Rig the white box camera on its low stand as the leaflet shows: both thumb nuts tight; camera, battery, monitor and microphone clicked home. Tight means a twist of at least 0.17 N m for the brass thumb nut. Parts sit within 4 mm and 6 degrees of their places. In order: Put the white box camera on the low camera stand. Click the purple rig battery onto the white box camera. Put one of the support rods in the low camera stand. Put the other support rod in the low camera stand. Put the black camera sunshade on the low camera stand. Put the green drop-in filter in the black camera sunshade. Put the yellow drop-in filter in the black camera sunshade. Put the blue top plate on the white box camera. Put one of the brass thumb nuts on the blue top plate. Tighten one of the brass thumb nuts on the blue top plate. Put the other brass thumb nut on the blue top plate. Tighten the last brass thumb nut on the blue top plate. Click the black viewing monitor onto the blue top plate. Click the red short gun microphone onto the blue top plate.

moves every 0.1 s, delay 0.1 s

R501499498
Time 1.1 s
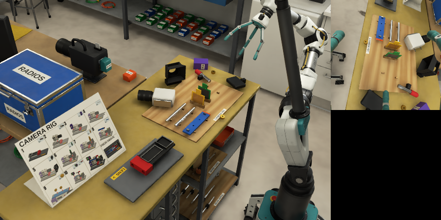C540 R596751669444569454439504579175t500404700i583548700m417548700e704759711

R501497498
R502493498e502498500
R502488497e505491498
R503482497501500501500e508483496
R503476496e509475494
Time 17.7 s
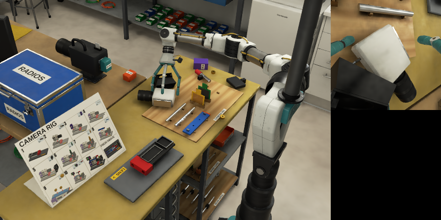C540 R502810658491579440408470473140t500424700i566538699m433538699e587738653

hold
Rt500504500i496498500
hold
Rt500501500i497498501m504498501
Rt500504501i492495502m511494502
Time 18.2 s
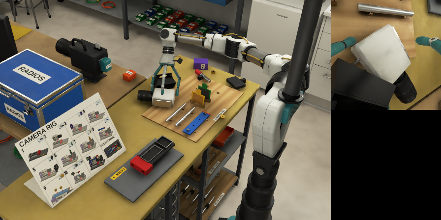C540 R502810658491579440409470473135t500427700i563536700m434538700e587738653

Ri493496501
Rt500506500i493496500m509494500
Rt500506500i494497500m509494500
Rt500497499i507504499m497501499
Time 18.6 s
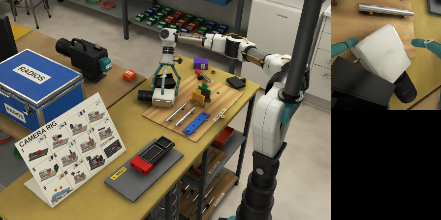C540 R502810658491579440409470473120t500432700i554531701m441535700e587738653

Ri500500499
Ri494496499
hold
Rt500501500i500501500m502499500
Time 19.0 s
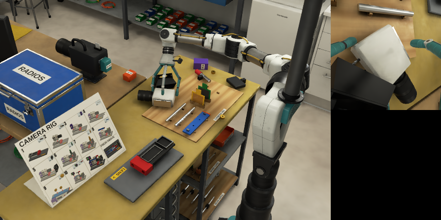C540 R502810658491579440409470473122t500428700i550529700m437536699e587738653

Rt500508500i494497500m511494501
hold
Rt500509501i491495500m512493501
Rt500511500i492495499m515490500
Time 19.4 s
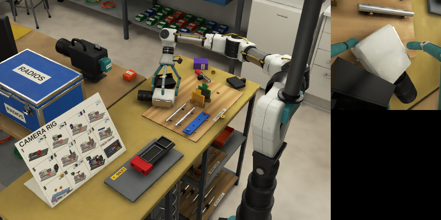C540 R502810658491579440408470474112t500433700i544526700m441536700e587738653

R501497496t500513500i492495499m517488500
R500494495t500514500i493496499m518487500e498495500
R500489491501500500500t500514500i494497499m519485500
R499482487503499500500t500515500i495497499m521484500
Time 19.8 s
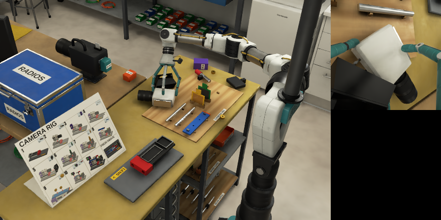C540 R502810658491579440408470474104t500434699i534520698m441536699e588737654

R498477482504499500500t500517500i495497500m523484500
R498475478505499500500t500518500i496497500m524483500
R497476474505500500500t500518500i496497499m526481499
R496477472505500499500t500519500i496497499m527479499
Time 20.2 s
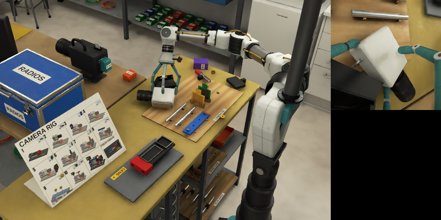C540 R502804653492582444408472472098t500435699i529516698m442537699e593734657

R496480469504500499500t500520500i495497499m528478499
R495483467504499499500t500522500i495498500m530477499
R495486466504499500500t500523499i495498499m530476498
R495490466504499500500t500524499i496498499m531474498
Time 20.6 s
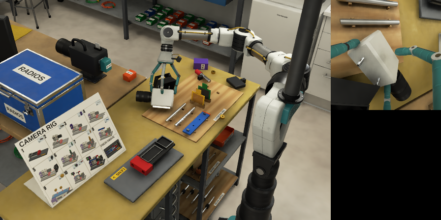C540 R500799644492585448408474471092t500436699i522513697m444538699e595731658

R496493468504500500500t500525499i496497499m530471497e500496501
R496497468503500500500t500527499i496497499m531469497e498496500
R495497469505500499500t500528499i496497499m532467497
R496494472507499499500t500529499i496498499m533466496
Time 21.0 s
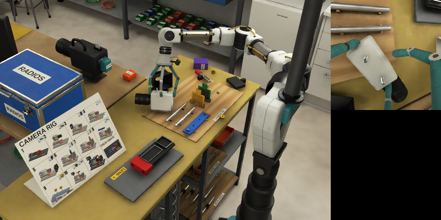C540 R499797635493588452408476470088t500436699i517510695m446539699e596729659

R496488477511499499500t500530499i496498499m533464496
R497479483514500498500t500532498i496498499m533462495
R498474487516500499500t500533498i496498498m536461494
R500474491514500499500t500534498i496498499
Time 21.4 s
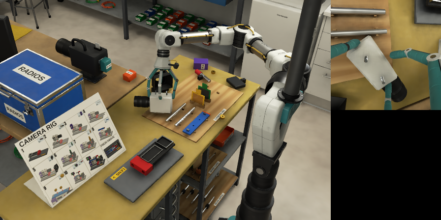C540 R498794629496593464407483467084t500436699i512507694m445539700e594725658

R500478495511500500500
hold
hold
R501493499m536459494
